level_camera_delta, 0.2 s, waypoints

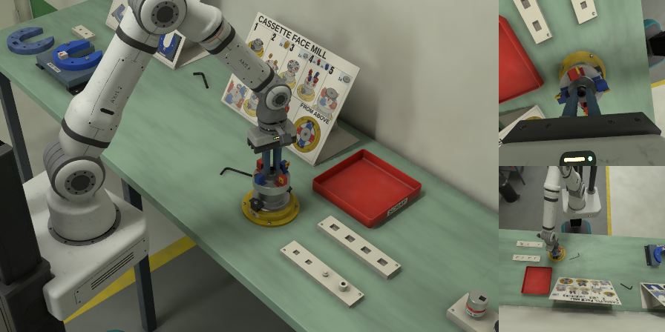R 63 1118 1358, 2 100 -1, -91 1 -42, 15. Camera 1255, 0 64 77, 100 -1 0

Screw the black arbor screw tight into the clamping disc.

R499501499501565500485
